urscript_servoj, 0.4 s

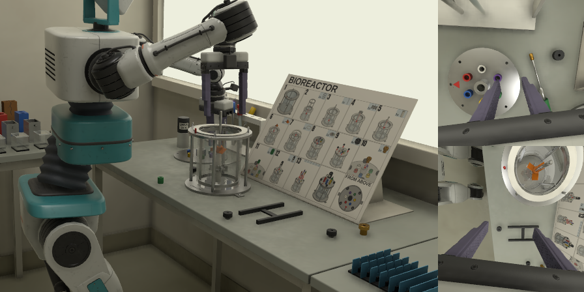R joints 119 25 -100 103 -66 93 -17, 402 -96 271, 1 -11 -99, 100 4 1, 98. L joints 91 45 -106 78 90 -72 55, 563 321 65, 9 3 -100, 37 -93 0, 47. Torso joints 353. Base. Camera -319 -1715 607, 39 89 -24, 92 -39 4
servoj([2.0823, 0.4332, -1.7519, 1.7960, -1.1483, 1.6178, -0.2983]) # right
rq_move(59) # right
servoj([1.5943, 0.7910, -1.8520, 1.3588, 1.5624, -1.2563, 0.9597]) # left
rq_move(161) # left
set_torso([0.353])
set_base([0.000, 0.000, 0.0000])

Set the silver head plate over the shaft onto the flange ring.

servoj([2.1569, 0.6952, -1.7868, 2.0159, -1.1595, 1.7189, -0.3464]) # right
servoj([1.5985, 0.9210, -1.8488, 1.3257, 1.6457, -1.3241, 0.6195]) # left
set_torso([0.351])
set_base([0.000, 0.000, 0.0002])
